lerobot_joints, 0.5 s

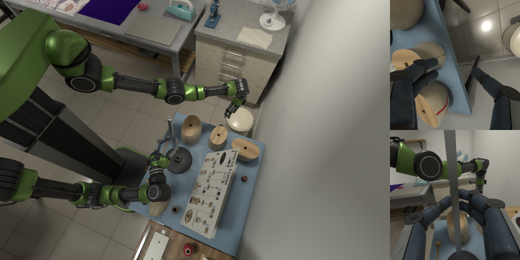R joints -22 16 103 95 -102 30, 453 181 1106, 8 100 -3, 100 -8 0, 6, tips 0 -12 145, 12 11 146, -12 11 146. L joints 32 55 36 -10 -75 -143, 649 557 875, -13 -36 -92, 37 85 -38, 55, tips 0 36 145, 12 -36 146, -12 -36 146. Torso joints 591. Base. Camera 672 -90 1921, -16 39 -91, 92 39 1
{"right_j1.pos": -22.1, "right_j2.pos": 15.8, "right_j3.pos": 102.8, "right_j4.pos": 95.5, "right_j5.pos": -102.5, "right_j6.pos": 29.8, "right_grip.pos": 5, "right_thumb_x.pos": 0.0, "right_thumb_y.pos": -11.8, "right_thumb_z.pos": 144.6, "right_index_x.pos": 11.5, "right_index_y.pos": 11.5, "right_index_z.pos": 146.0, "right_middle_x.pos": -11.5, "right_middle_y.pos": 10.8, "right_middle_z.pos": 145.9, "left_j1.pos": 31.9, "left_j2.pos": 54.6, "left_j3.pos": 35.7, "left_j4.pos": -9.6, "left_j5.pos": -75.3, "left_j6.pos": -143.4, "left_grip.pos": 43, "left_thumb_x.pos": 0.0, "left_thumb_y.pos": 36.3, "left_thumb_z.pos": 145.4, "left_index_x.pos": 11.5, "left_index_y.pos": -35.6, "left_index_z.pos": 146.2, "left_middle_x.pos": -11.5, "left_middle_y.pos": -35.6, "left_middle_z.pos": 146.2, "t1.pos": 591.2, "forward.pos": 0.0, "left.pos": 0.0, "turn_left.pos": 0.0}

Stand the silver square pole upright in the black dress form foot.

{"right_j1.pos": -22.7, "right_j2.pos": 16.9, "right_j3.pos": 100.0, "right_j4.pos": 94.8, "right_j5.pos": -102.2, "right_j6.pos": 28.2, "right_grip.pos": 0, "right_thumb_x.pos": 0.0, "right_thumb_y.pos": 9.5, "right_thumb_z.pos": 134.3, "right_index_x.pos": 11.5, "right_index_y.pos": -7.3, "right_index_z.pos": 137.1, "right_middle_x.pos": -11.5, "right_middle_y.pos": -8.0, "right_middle_z.pos": 136.4, "left_j1.pos": 31.9, "left_j2.pos": 54.6, "left_j3.pos": 35.8, "left_j4.pos": -9.6, "left_j5.pos": -75.3, "left_j6.pos": -143.4, "left_grip.pos": 44, "left_thumb_x.pos": 0.0, "left_thumb_y.pos": 36.6, "left_thumb_z.pos": 144.8, "left_index_x.pos": 11.5, "left_index_y.pos": -36.0, "left_index_z.pos": 146.3, "left_middle_x.pos": -11.5, "left_middle_y.pos": -36.0, "left_middle_z.pos": 146.3, "t1.pos": 591.2, "forward.pos": 0.0, "left.pos": 0.0, "turn_left.pos": 0.0}
